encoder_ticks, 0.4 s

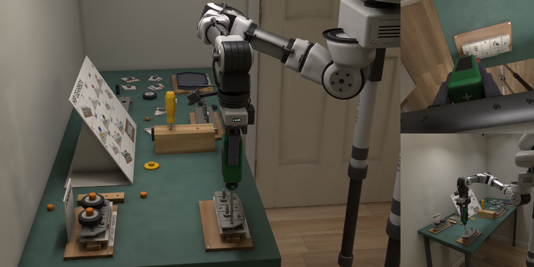R joints 28 107 -79 122 109 -90 -85, 564 229 231, 2 0 -100, 0 -100 0, 42. Torso joints 649. Base. Camera 713 1332 781, -7 -91 -41, -100 8 -1
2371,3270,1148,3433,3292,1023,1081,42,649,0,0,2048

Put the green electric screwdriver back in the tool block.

2405,3299,1211,3399,3343,977,1058,32,649,0,0,2048
